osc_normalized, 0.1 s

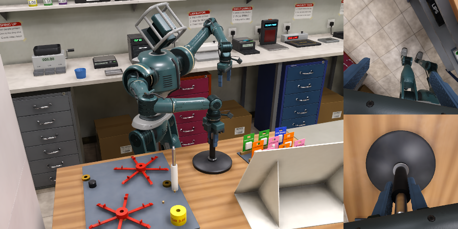R 490 -234 115, 0 -1 -100, 89 -46 0, 27. L 328 257 244, 0 0 -100, 0 -100 0, 110. Base. Camera 1074 -1483 907, -49 76 -42, 85 53 -3

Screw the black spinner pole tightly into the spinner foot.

[0.001, 0.000, 0.006, 0.000, 0.000, 0.000, 1.00, 0.000, 0.000, 0.000, 0.000, 0.000, 0.000, -1.00, 0.000, 0.000, 0.000]
